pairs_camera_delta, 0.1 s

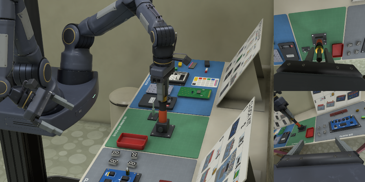R -237 91 1488, 86 47 19, -19 65 -73, 110. L 93 14 1644, 2 90 43, -44 40 -80, 34. Base. Camera 1675, -2 -90 -43

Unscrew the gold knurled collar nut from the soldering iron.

R: position x=+0 y=+0 z=+0 rotation rx=-0.1 ry=+0.0 rz=+0.0 | L: position x=+0 y=+0 z=+0 rotation rx=-0.2 ry=+5.3 rz=+2.3 grip=-32 | base forward=+0 left=+0 turn_left=+0.0
